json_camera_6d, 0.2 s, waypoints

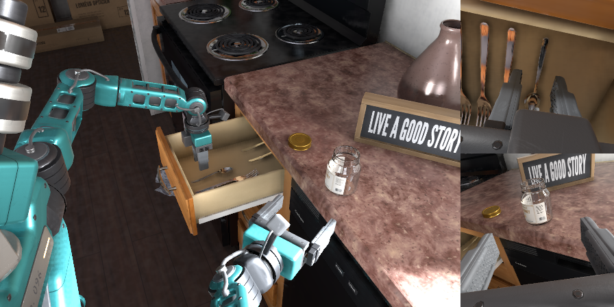R 130 112 723, 59 -43 68, 80 36 -48, 94. L -87 23 1204, 3 77 63, -38 -58 72, 36. Camera 1551, -3 -77 -63
{"right": {"position": [0.130, 0.112, 0.723], "rotation": [0.040, -0.832, -0.553, 0.804, 0.355, -0.477], "gripper": 0.094}, "left": {"position": [-0.087, 0.023, 1.204], "rotation": [-0.924, 0.264, -0.277, -0.381, -0.576, 0.724], "gripper": 0.036}}

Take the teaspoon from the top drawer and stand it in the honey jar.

{"right": {"position": [0.130, 0.112, 0.723], "rotation": [0.040, -0.831, -0.554, 0.804, 0.356, -0.476], "gripper": 0.094}, "left": {"position": [-0.089, 0.035, 1.215], "rotation": [-0.925, 0.265, -0.274, -0.379, -0.577, 0.724], "gripper": 0.036}}
